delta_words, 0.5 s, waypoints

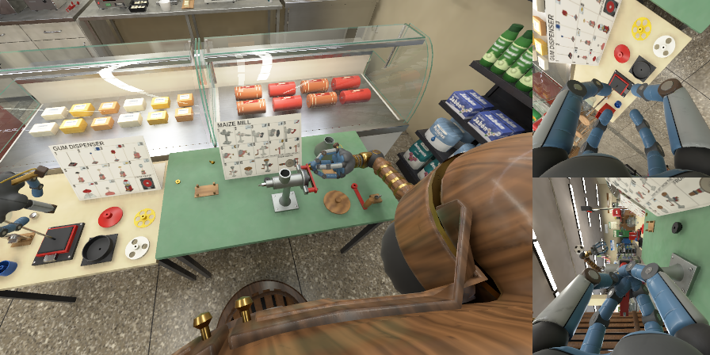R 207 703 541, -99 0 -16, 11 70 -71, 0, tips 0 -7 173, 17 -10 177, 21 4 170, 9 2 161. L -666 515 256, -32 91 27, 94 34 -3, 56, tips 0 38 179, 38 0 179, 0 -38 179, -37 0 179. Base. Camera 900, 0 82 57, 100 0 0

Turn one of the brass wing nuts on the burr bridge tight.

R left 2 down 8 away 9 tipaway 9 ccw 1 tipleft 1t500499500i501500500m500501500r499500500 L near 1 open 1t500500500i500500500m500500500r500500500 B500500499
